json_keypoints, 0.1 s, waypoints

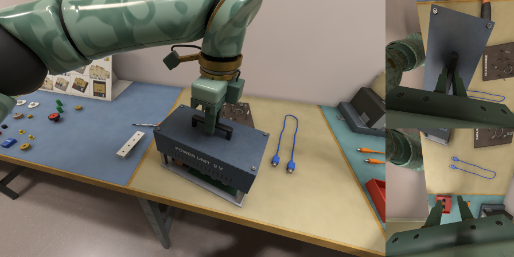R 439 -357 1126, 1 2 -100, 100 0 1, 36. L 477 -43 1009, 0 1 -100, 87 -49 0, 14. Base. Head 0 43. Camera 206 0 1252, 73 0 -68, 0 -100 0
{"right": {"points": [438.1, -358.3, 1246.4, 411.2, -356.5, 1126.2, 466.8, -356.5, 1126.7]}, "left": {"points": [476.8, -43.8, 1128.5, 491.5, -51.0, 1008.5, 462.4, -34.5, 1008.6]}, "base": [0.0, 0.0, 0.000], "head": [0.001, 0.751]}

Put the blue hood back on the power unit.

{"right": {"points": [437.9, -357.5, 1246.5, 411.0, -355.4, 1126.3, 466.7, -355.6, 1126.8]}, "left": {"points": [477.7, -42.3, 1126.9, 485.7, -47.3, 1006.8, 468.2, -37.6, 1006.9]}, "head": [-0.009, 0.754]}
